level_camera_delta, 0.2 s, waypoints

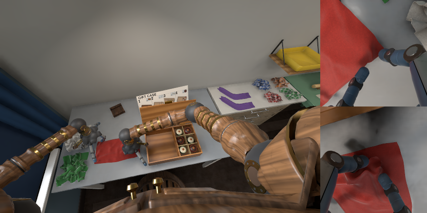R -196 985 272, 0 100 0, -76 0 -65, 32, tips 0 -26 179, 146 0 157, 0 26 179, -146 0 158. L -476 956 322, 0 100 0, -98 0 -18, 33, tips 0 26 179, 146 0 157, 0 -26 179, -146 0 157. Base. Camera 1009, 0 83 56, 100 0 0

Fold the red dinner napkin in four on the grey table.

R499504498500500500499t500501500i499500500m500500500r500500500 L500500500500500500501t500500500i500500500m500499500r500500500 B500500500
